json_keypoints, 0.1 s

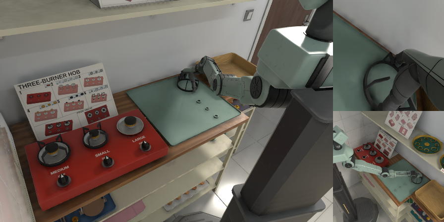R 861 -45 17, 2 1 -100, 95 32 2, 115, tips 20 -27 141, 27 134 145, 5 135 147, -16 130 144. Base. Camera -385 467 909, 72 -23 -65, -22 -97 9
{"arm": {"points": [858.6, -45.7, 136.8, 797.3, -66.3, 15.1, 925.5, -23.6, 18.5], "thumb": [19.5, -27.2, 140.7], "index": [27.1, 134.4, 145.2], "middle": [5.4, 134.8, 146.6], "ring": [-16.3, 130.2, 143.8]}, "base": [0.0, 0.0, 0.000]}

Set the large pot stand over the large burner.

{"arm": {"points": [858.1, -45.9, 133.0, 795.8, -66.6, 12.1, 923.7, -23.9, 14.0], "thumb": [19.5, -18.2, 142.6], "index": [27.1, 127.9, 146.0], "middle": [5.5, 134.3, 144.1], "ring": [-16.3, 129.1, 144.3]}}
